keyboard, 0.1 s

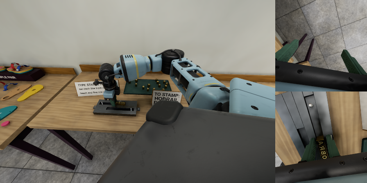R -145 427 383, 0 100 0, 6 0 100, 27. L -416 148 -123, 0 100 0, -61 0 -79, 110. Base. Head -52 41. Camera 461, 0 66 75, 100 0 0

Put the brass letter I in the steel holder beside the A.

R> d1 r5
